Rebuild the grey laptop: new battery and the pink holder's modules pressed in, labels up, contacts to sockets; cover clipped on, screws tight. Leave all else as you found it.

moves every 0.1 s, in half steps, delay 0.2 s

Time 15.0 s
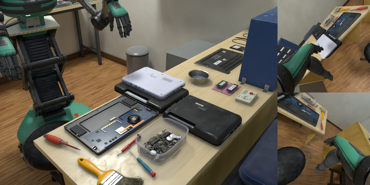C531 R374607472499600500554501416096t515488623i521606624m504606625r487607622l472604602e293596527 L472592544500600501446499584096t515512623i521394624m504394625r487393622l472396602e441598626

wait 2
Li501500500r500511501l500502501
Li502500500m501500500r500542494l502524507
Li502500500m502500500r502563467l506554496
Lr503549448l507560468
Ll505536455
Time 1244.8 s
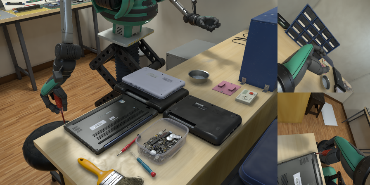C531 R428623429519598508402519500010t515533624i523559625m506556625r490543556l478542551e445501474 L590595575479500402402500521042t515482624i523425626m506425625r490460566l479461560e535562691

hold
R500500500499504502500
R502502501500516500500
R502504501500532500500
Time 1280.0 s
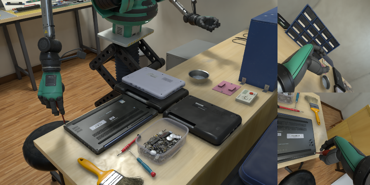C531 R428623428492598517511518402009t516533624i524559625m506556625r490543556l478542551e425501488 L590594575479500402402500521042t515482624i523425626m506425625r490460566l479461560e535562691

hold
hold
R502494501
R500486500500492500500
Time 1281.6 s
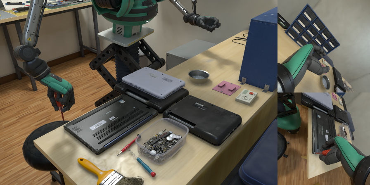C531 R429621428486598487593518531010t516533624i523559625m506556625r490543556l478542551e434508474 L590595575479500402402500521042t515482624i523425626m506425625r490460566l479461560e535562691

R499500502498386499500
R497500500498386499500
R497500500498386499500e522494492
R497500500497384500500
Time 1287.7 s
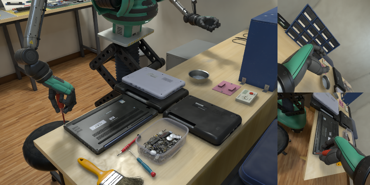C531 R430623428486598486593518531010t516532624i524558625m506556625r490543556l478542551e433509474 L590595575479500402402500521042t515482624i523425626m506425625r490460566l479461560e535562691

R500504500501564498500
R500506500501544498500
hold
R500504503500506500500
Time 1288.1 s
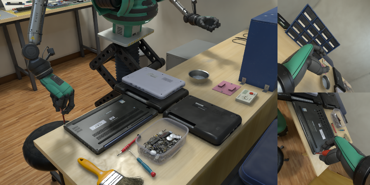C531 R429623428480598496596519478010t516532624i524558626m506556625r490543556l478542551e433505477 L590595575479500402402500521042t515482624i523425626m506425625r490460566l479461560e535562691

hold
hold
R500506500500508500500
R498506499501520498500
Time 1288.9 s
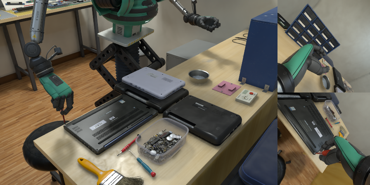C531 R429623428480598501588518456010t516532624i524558626m507556625r490543556l478542551e433503479 L590595575479500402402500521042t515482624i523425626m506425625r490460566l479461560e535562691

R497504497502584501500
R497504497502584501500
R497504500500576500500
R497504500500562500500
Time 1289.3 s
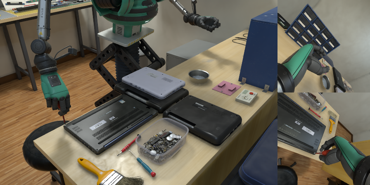C531 R429623427483598511554519418010t516532624i524558626m507556625r490543556l478542551e432500482 L590595575479500402402500521042t515482624i523425626m506425625r490460566l479461560e535562691

R499504502501542498500
R500504500501520498500
hold
hold
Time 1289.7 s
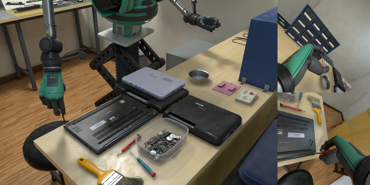C531 R428623427489598517515518403010t516532624i524558626m507556625r490543556l478542551e427501487 L590594575479500402402500521042t515482624i523425626m506425625r490460566l479461560e535562691

hold
R502494501500500500500
R502486501500492500500
R501486498500454500500
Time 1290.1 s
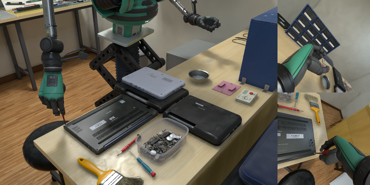C531 R428623427490598518510519402010t516532624i524558626m507556625r490543556l478542551e426501487 L590595575479500402402500521042t515482624i523425626m506425625r490460566l479461560e535562691

R503492500498412499500
R506498502498390499500
R503500505500386497500
R501500506501386498500
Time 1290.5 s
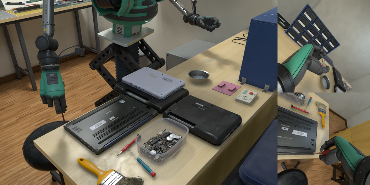C531 R429621427485598513541519411010t516532624i525558626m507556625r490543556l478542551e435498483 L590595575479500402402500521042t515482624i523425626m506425625r490460566l479461560e535562691

R501500506500384500500
R502500507500384500500
R499500507501386498500
R498500506501386498500
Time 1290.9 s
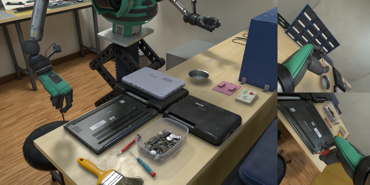C531 R429621428480598498594519470010t516532624i525558626m507556625r490543556l478542551e436503477 L590594575479500402402500521042t515482624i523425626m506425625r490460566l479461560e535562691

R496500505500384500500
R497500503500384500500
R497500503502386501500
R497500503502386501500
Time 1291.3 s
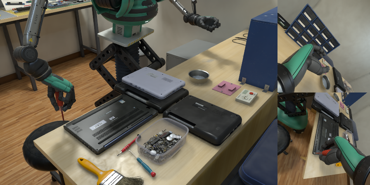C531 R429621429488598484585518550010t516532624i525558626m507556625r490543556l478542551e436508473 L590594575479500402402500521042t515482624i523425626m506425625r490460566l479461560e535562691

R497500503500384500500
R496500502500384500500
R494500501499386502500
R496500499499386502500
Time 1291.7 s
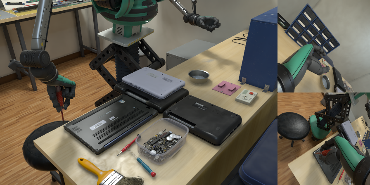C531 R429621429503598481520518596010t516532624i525558626m507556625r490543556l478542551e438511470 L590595575479500402402500521042t515482624i523425626m506425625r490460566l479461560e535562691

R498498499499386502500
R498498499499384502500
R497500497499384502500
R498502496498386499500e523468516
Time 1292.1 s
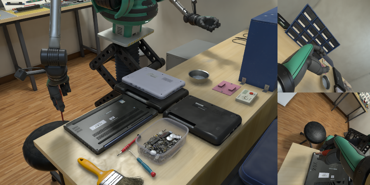C531 R428621429515598490442518579010t516532624i525558626m507556625r490543556l478542551e442507471 L590594575479500402402500521042t515482624i523425626m506425625r490460566l479461560e535562691

R500502497498394499500
R501500498499432502500
hold
hold
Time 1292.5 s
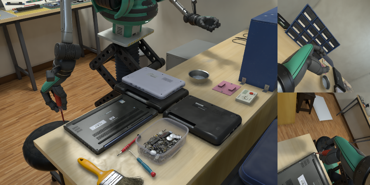C531 R428622429518598505402518511010t516532624i525558626m507556625r490543556l478542551e446501474 L590595575479500402402500521042t515482624i523425626m506425625r490460566l479461560e535562691

R500500500498500499500
hold
hold
R502502504
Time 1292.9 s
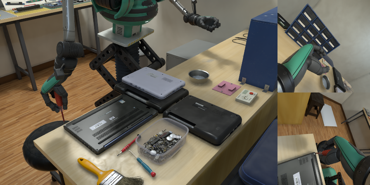C531 R428622429517598506401517500010t516532624i525558626m507556625r490543556l478542551e447500474 L590594575479500402402500521042t515482624i523425626m506425625r490460566l479461560e535562691

R502506504
R502506501i497490496
R500506500
hold
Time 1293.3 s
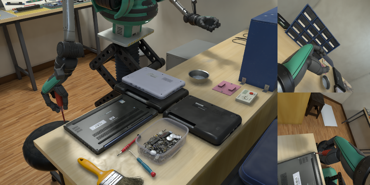C531 R428622430517598506402517500010t516532624i525558626m507556625r490543556l478542551e447500474 L590595575479500402402500521042t515482624i523425626m506425625r490460566l479461560e535562691

hold
hold
R500500500
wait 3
R498498499
hold
hold
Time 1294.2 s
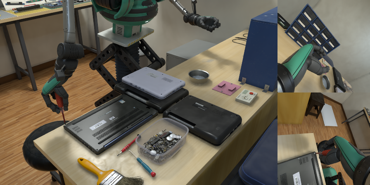C531 R428623430517598506402517500010t516532624i524558625m507556625r490543556l478542551e447500474 L590595575479500402402500521042t515482624i523425626m506425625r490460566l479461560e535562691

R500500500
R500502500
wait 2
R500502500500508500500
R502504501500522500500
R502504501500538500500
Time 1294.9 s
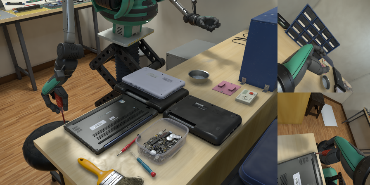C531 R428623430517598506402517500010t516532624i524558625m507556625r490543556l478542551e447500474 L590595575479500402402500521042t515482624i523425626m506425625r490460566l479461560e535562691

R503504503500552500500
R504504501503564500500
R504504501503576500500
R503504503501584498500
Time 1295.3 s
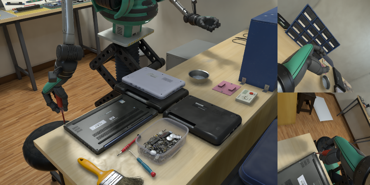C531 R428623430518598501405517524010t516532624i524558625m506556625r490543556l478542551e446502473 L590595575479500402402500521042t515482624i523425626m506425625r490460566l479461560e535562691

R503504503500584500500
R504506501500576500500
R503504500501564498500
R500504500501544498500t501516495
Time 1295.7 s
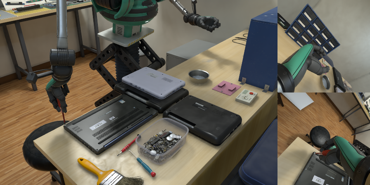C531 R429623430516598491433517572010t516532624i524558625m506556625r490543556l478542551e443507470 L590595575479500402402500521042t515482624i523425626m506425625r490460566l479461560e535562691

R500504500
R500504500500506500500
hold
hold
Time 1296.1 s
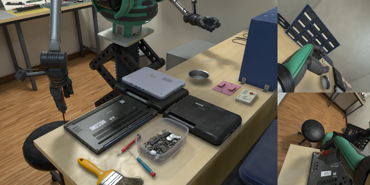C531 R429623430512598486459518590010t516532624i524558625m506556625r490543556l478542551e441509469 L590595575479500402402500521042t515482624i523425626m506425625r490460566l479461560e535562691

R500504500500502500500
R500504500500514500500
R501504498502530501500
R503504497502546501500
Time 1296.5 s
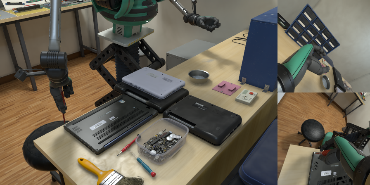C531 R429623430512598486461518591010t516532624i524558625m506556625r490543556l478542551e441509469 L590595575479500402402500521042t515482624i523425626m506425625r490460566l479461560e535562691

R503506497500558500500
R503504497500570500500
R501504496500580500500
R502504494501584498500
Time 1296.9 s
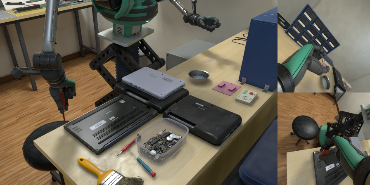C531 R430623429506598483495518598010t516532624i524558625m506556625r490543556l478542551e440511469 L590595575479500402402500521042t515482624i523425626m506425625r490460566l479461560e535562691

R501504496501582498500
R501504496500570500500
R500504497500556500500
R500504497500532500500
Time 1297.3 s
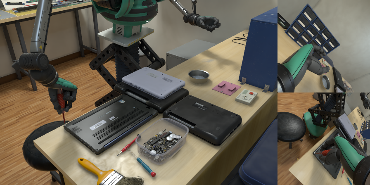C531 R430623429496598483550517585010t516532624i524558625m506556625r490543556l478542551e437513469 L590595575479500402402500521042t515482624i523425626m506425625r490460566l479461560e535562691

R500504500500512500500
hold
hold
R498504499500502500500
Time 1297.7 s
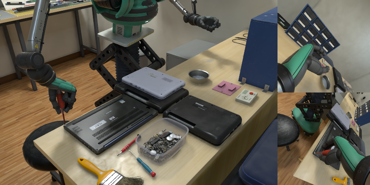C531 R430623428492598483566518573010t516532624i524558625m506556625r490543556l478542551e436512470 L590595575479500402402500521042t515482624i523425626m506425625r490460566l479461560e535562691

R500504497500516500500
R500506497500530500500
R500504497500544500500
R498504496500558500500
R498504496500572500500
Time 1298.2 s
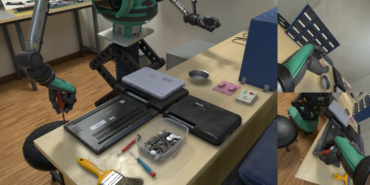C531 R430623428490598484573518566010t516532624i524558625m506556625r490543556l478542551e436512471 L590595575479500402402500521042t515482624i523425626m506425625r490460566l479461560e535562691

R498504496500582500500
R498504496501584498500
R498504496501580498500
R497504497500570500500
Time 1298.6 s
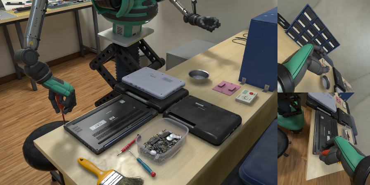C531 R430623428484598490596518523010t516532624i524558625m506556625r490543556l478542551e435509473 L590595575479500402402500521042t515482624i523425626m506425625r490460566l479461560e535562691

R498504499500556500500i499491497
R498504499500532500500
R500506500500512500500
hold
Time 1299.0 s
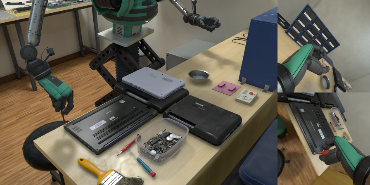C531 R429623427482598499595517474010t516532624i524558625m506556625r490543556l478542551e434506476 L590595575479500402402500521042t515482624i523425626m506425625r490460566l479461560e535562691

hold
R500504500501502498500
R500504500501514498500
R497506500500530500500
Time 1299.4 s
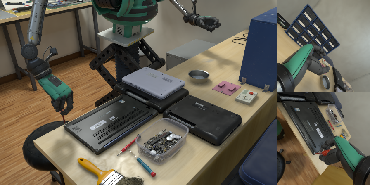C531 R429623427482598500594518469010t516532624i525558625m507556625r490543556l478542551e434505476 L590595575479500402402500521042t515482624i523425626m506425625r490460566l479461560e535562691

R497504500500546500500
R497504500502558501500
R497504500502570501500
R497504500502580501500
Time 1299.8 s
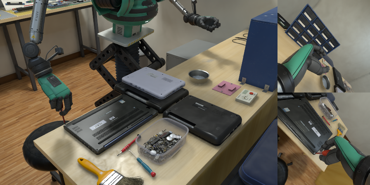C531 R429623427482598505583517447010t516532624i525558625m507556625r490543556l478542551e434504478 L590595575479500402402500521042t515482624i523425626m506425625r490460566l479461560e535562691

R496504499501584498500
R494504501501582498500t503516495m499496498
R496504502502570501500
R499504502502554501500
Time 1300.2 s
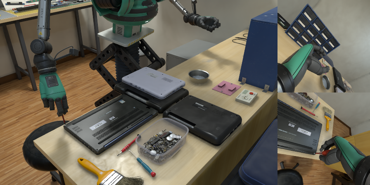C531 R428623427488598514541517411010t516532624i525558625m506556625r490543556l478542551e433500482 L590595575479500402402500521042t515482624i523425626m506425625r490460566l479461560e535562691

R502504501500532500500
hold
R500504500
hold
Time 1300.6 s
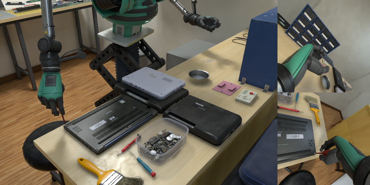C531 R428623427493598517510517402009t516532624i525558625m506556624r490543556l478542551e426501488 L590594575478500402402500522042t515482624i523425626m506425625r490460566l479461560e535562691

hold
R500494500
R500486500500494500500
R503486497500454500500e564480465
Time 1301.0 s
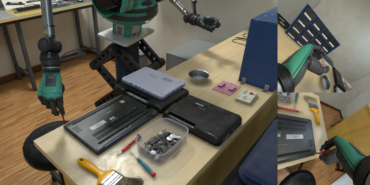C531 R428623427493598517510517402009t516532624i525558625m506556624r490543556l478542551e425501488 L590595575478500402402500522042t515482624i523425626m506425625r490460566l479461560e535562691

R504494498500412500500t502512496i498493497m501500500e562496452
R506500502501390498500t502513496m500499500
R503500503500384497500t503514496i497492497m500498499
R501500506498384499500t503515495i497490496m500496498
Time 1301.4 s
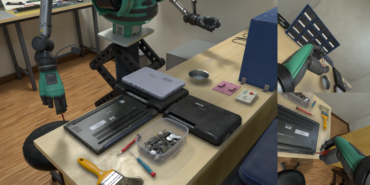C531 R428621427486598513549518415010t516533624i525558625m506556625r490543556l478542551e435498482 L590595575479500402402500521042t515482624i523425626m506425625r490460566l479461560e535562691

R501500506498384499500t503516495
R503500505500386500500t502516495
R503500505500386500500
R502500504501384498500
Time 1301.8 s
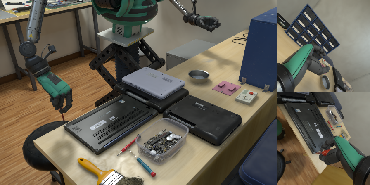C531 R429621427482598498596518480010t516533624i524559625m506556625r490543556l478542551e435504477 L590594575479500402402500521042t515482624i523425626m506425625r490460566l479461560e535562691

R499500504501384498500
R496500505500386500500
R498498506500386500500
R499498504500384500500e520506485
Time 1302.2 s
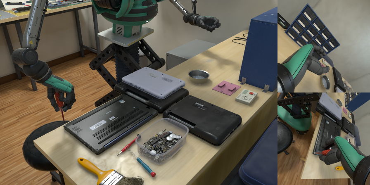C531 R429622428489598486579517559010t516533624i524559625m506556625r490543556l478542551e436510472 L590594575479500402402500521042t515482624i523425626m506425625r490460566l479461560e535562691

R497500503498384499500
R496500502498386499500
R497500500500386500500
R497498500500386500500
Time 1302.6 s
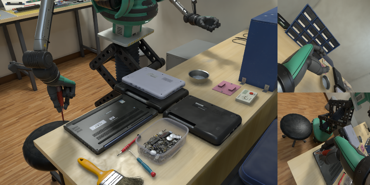C531 R429622429504598483509517598010t516533624i524559625m506556625r490543556l478542551e439511469 L590595575479500402402500521042t515482624i523425626m506425625r490460566l479461560e535562691

R497500500498386499500
R496500499497386500500
R498500499497386500500e526466516
R500500497498386499500
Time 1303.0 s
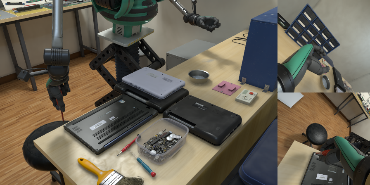C531 R428622429516598492434517573010t516533624i524559625m506556625r490543556l478542551e442507470 L590595575479500402402500521042t515482624i523425626m506425625r490460566l479461560e535562691

R500500497500394500500
R501500498500432500500
R502500501498474499500
hold
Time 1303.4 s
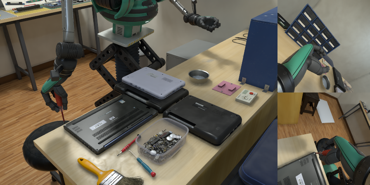C531 R428622429517598506402517505010t516533624i524559625m506556625r490543556l478542551e446501474 L590594575479500402402500521042t515482624i523425626m506425625r490460566l479461560e535562691

hold
R500506500
R497510500
R497508500
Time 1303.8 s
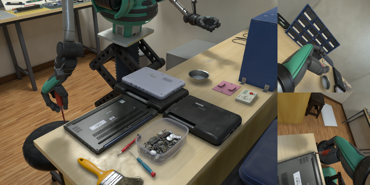C531 R428622429518598506402518500010t516533624i524559625m506556625r490543556l478542551e446500475 L590594575479500402402500521042t515482624i523425626m506425625r490460566l479461560e535562691

hold
hold
R503500500
hold
hold
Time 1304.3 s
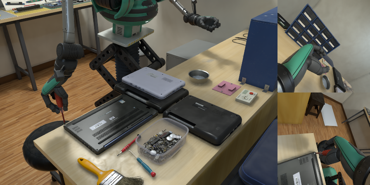C531 R428623429518598506402518500010t516533624i524559625m506556625r490543556l478542551e446501474 L590595575479500402402500521042t515482624i523425626m506425625r490460566l479461560e535562691

hold
R500502500500508500500
R502504501500522500500
R502504501500538500500
R502504501502552501500
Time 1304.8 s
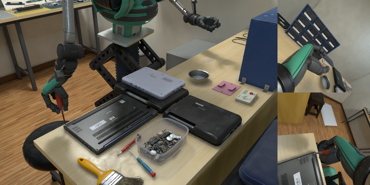C531 R428623429518598506402518502010t516533624i524559625m506556625r490543556l478542551e446501474 L590594575479500402402500521042t515482624i523425626m506425625r490460566l479461560e535562691

R504504501502564501500
R504504501502576501500
R503504500500582500500t501516495i498490497
R503504500500584500500
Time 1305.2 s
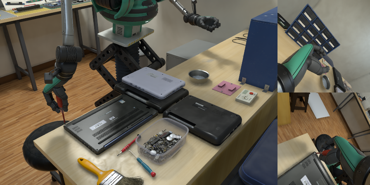C531 R429623430518598499408517536010t516533624i524559625m506556625r490543556l478542551e445504472 L590595575479500402402500521042t515482624i523425626m506425625r490460566l479461560e535562691

R503504500501576498500
R501504498501564498500
R500504500500544500500
R500504500500522500500
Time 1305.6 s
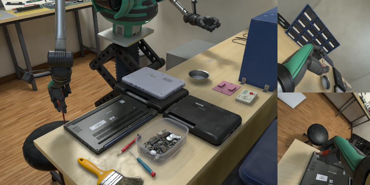C531 R429623429514598489443517580010t516533624i524559625m506556625r490543556l478542551e443508469 L590595575479500402402500521042t515482624i523425626m506425625r490460566l479461560e535562691

hold
hold
R500504500500502500500
R501506498500514500500
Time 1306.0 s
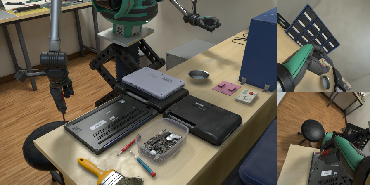C531 R429623429512598487460517590010t515533624i524558625m506556625r490543556l478542551e441510469 L590595575479500402402500521042t515482624i523425626m506425625r490460566l479461560e535562691

R501504498500530500500
R501504498500544500500
R501506498501558498500
R503506497501572498500
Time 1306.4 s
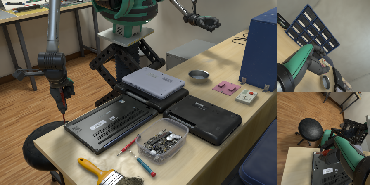C531 R430623429510598485474517595010t516533624i524559625m506556625r490543556l478542551e441510469 L590595575478500402402500522042t515482624i523425626m506425625r490460566l479461560e535562691

R503504497502580501500
R503504497502584501500
R501504496501582498500
R500506497501570498500
